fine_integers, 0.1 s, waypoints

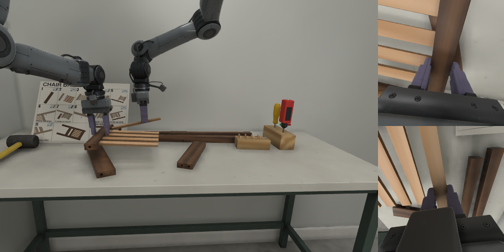R 358 -19 130, -1 -7 -100, 100 9 -2, 25. L 251 139 106, 0 -7 -100, -1 100 -7, 39. Base. Camera -601 -108 349, 96 -11 -25, -10 -99 4
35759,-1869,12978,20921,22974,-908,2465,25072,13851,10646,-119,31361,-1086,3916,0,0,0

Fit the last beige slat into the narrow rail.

35625,-1783,12521,21375,22963,-265,0,25061,13755,10619,-89,31423,-1062,0,-12,23,2
